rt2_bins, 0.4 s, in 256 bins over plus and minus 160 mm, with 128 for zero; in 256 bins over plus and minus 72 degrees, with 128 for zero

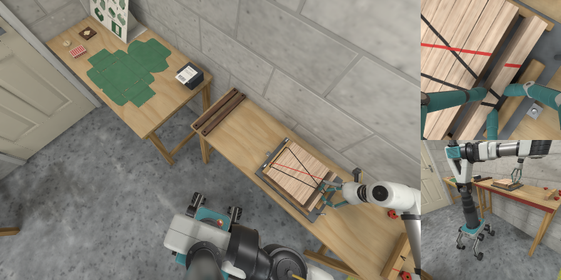R 374 -424 882, 9 20 -98, -38 -90 -22, 25, tips 0 -12 198, 18 13 200, -18 13 200. Base. Head 20 69. Camera 106 7 1784, 34 13 -93, 34 -94 -1

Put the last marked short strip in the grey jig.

0 130 131 127 128 128 128 241 128 128 128 128 128 128 128 128 128 128 128 128 128 128
